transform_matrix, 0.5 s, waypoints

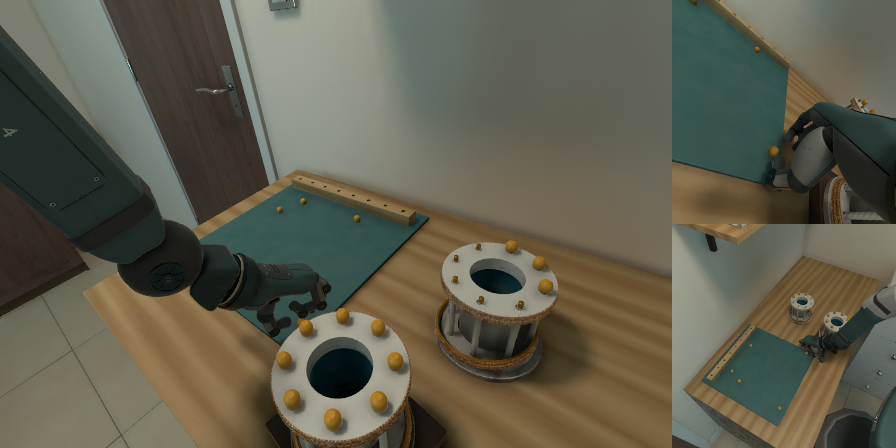R 526 -34 27, 4 0 -100, 99 -11 4, 15, tips 18 26 106, 17 68 108, 7 43 74. Base. Camera 403 -362 425, 44 70 -57, 79 -61 -13
matrix: 0.107 0.993 0.040 0.526 0.994 -0.107 -0.003 -0.034 0.001 0.041 -0.999 0.027; gripper: 0.015; thumb: 0.018 0.026 0.106; index: 0.017 0.068 0.108; middle: 0.007 0.043 0.074
base: 0.000 0.000 0.000

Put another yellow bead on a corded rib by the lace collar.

matrix: 0.106 0.994 0.037 0.526 0.994 -0.106 -0.004 -0.033 0.000 0.037 -0.999 0.018; gripper: 0.013; thumb: 0.018 0.028 0.106; index: 0.017 0.065 0.108; middle: 0.007 0.043 0.073
